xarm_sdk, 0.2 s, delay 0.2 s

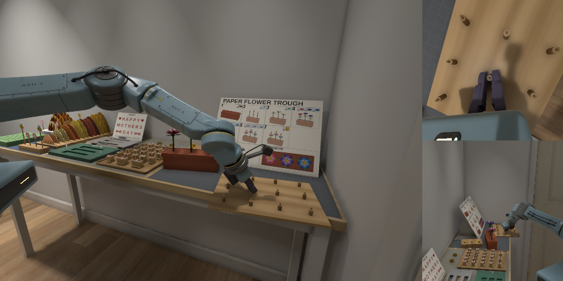R 825 -123 805, 57 -2 -82, -4 -100 0, 9. Camera 538 -556 1084, 33 91 -26, 94 -34 2
arm.set_servo_cartesian([824.5, -122.8, 805.3, -179.9, -34.8, -2.1])
arm.set_gripper_position(108)

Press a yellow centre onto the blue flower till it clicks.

arm.set_servo_cartesian([839.4, -96.0, 807.1, -179.6, -35.2, -2.7])
arm.set_gripper_position(0)
